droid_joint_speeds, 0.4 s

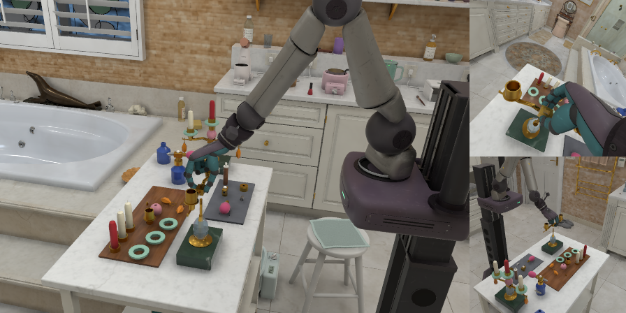R joints -21 33 -27 121 -65 -26 81, 525 46 1041, 2 26 -97, 100 -4 1, 17, tips 15 32 124, 24 63 126, 6 63 125, -10 42 56, -22 42 51. Torso joints 822. Base. Camera 311 981 1602, 12 -89 -44, -99 -15 4

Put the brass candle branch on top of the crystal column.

[-0.01, 0.01, 0.00, 0.01, 0.05, -0.01, -0.05, 0.98, 0.000, 0.000, 0.000, 0.000, 0.000, 0.000, 0.000, 0.000, 0.000, 0.000, 0.000, 0.000, 0.000, 0.000, 0.000, 0.000, 0.000, 0.000, 0.000]
